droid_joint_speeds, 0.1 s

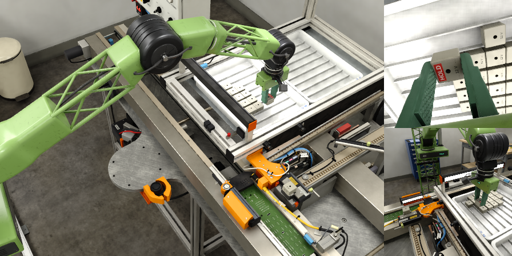R joints -2 62 55 0 62 -95, 1124 30 232, 1 0 -100, -99 -12 -1, 32. Torso joints 789. Base. Camera 344 -884 1380, 30 59 -74, 89 -45 0

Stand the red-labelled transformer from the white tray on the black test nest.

[0.00, -0.05, -0.01, 0.00, 0.06, 0.00, 0.79, 0.001, 0.000, 0.000, 0.00]
